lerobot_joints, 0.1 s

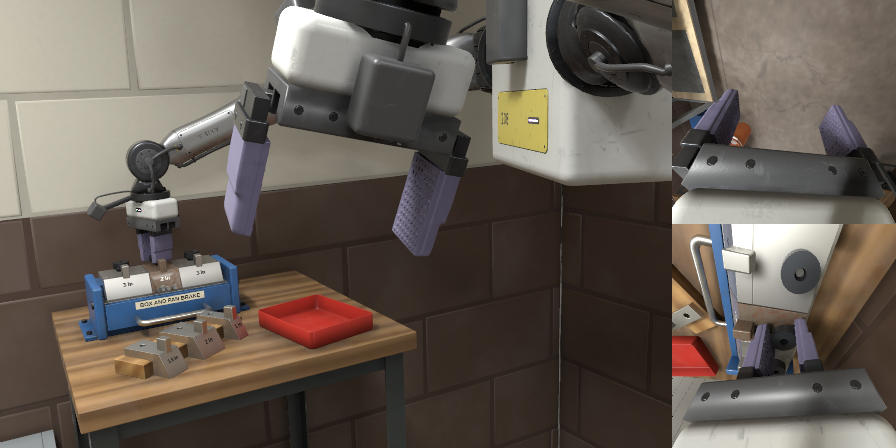R joints 87 36 -111 57 -79 69 -28, 658 -354 117, 0 1 -100, 74 -68 0, 27. L joints -35 72 54 132 91 -94 135, 328 452 310, 28 -16 -95, -93 -30 -23, 94. Torso joints 593. Base. Camera 327 812 371, 0 -98 -18, -100 1 -5
{"right_j1.pos": 86.7, "right_j2.pos": 35.9, "right_j3.pos": -111.4, "right_j4.pos": 57.3, "right_j5.pos": -79.0, "right_j6.pos": 68.7, "right_j7.pos": -27.6, "right_grip.pos": 28, "left_j1.pos": -34.9, "left_j2.pos": 72.0, "left_j3.pos": 54.4, "left_j4.pos": 132.0, "left_j5.pos": 90.9, "left_j6.pos": -94.2, "left_j7.pos": 135.4, "left_grip.pos": 100, "t1.pos": 592.6, "forward.pos": 0.0, "left.pos": 0.0, "turn_left.pos": 0.0}

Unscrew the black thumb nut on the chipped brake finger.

{"right_j1.pos": 86.8, "right_j2.pos": 36.0, "right_j3.pos": -111.7, "right_j4.pos": 57.3, "right_j5.pos": -78.7, "right_j6.pos": 68.7, "right_j7.pos": -55.6, "right_grip.pos": 25, "left_j1.pos": -34.9, "left_j2.pos": 72.0, "left_j3.pos": 54.4, "left_j4.pos": 132.0, "left_j5.pos": 90.9, "left_j6.pos": -94.2, "left_j7.pos": 135.5, "left_grip.pos": 100, "t1.pos": 592.4, "forward.pos": -0.1, "left.pos": 0.1, "turn_left.pos": 0.0}
